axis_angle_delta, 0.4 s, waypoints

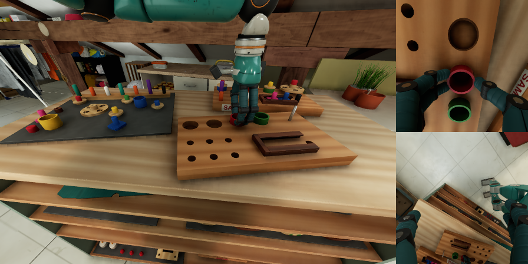R 360 -295 336, 0 1 -100, -98 21 0, 126, tips 0 -75 146, 12 74 147, -12 74 147. L 481 224 54, 2 -2 -100, 62 79 -1, 36, tips 0 27 145, 12 -26 146, -12 -26 147. Base. Head 46 36. Camera 168 63 238, 56 58 -59, 72 -70 0

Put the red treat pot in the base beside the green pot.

right position: 0.0 0.0 0.0
left position: 0.0 0.0 0.0; rotation: 0.51 0.83 0.23 0.1; gripper: 4.6; thumb: 0.0 0.6 0.0; index: 0.0 -0.6 0.0; middle: 0.0 -0.7 0.0
base: 0.0 0.0 0.0
head: -0.1 0.0
